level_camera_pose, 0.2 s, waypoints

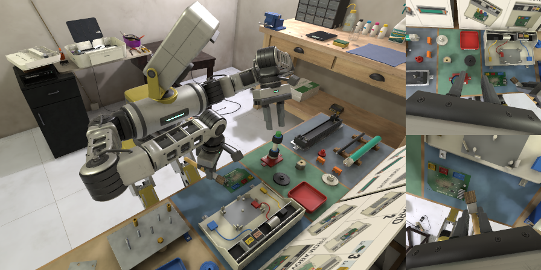R 34 590 553, 3 100 10, -38 10 -92, 21. L 238 465 646, 18 88 -43, -92 0 -39, 36. Base. Camera 1503, 1 62 78, 100 -1 0
R508647388503600510462510408021 L559616412518588457408500461036 B500500500

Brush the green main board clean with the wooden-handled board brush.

R513647394493599515444509417000
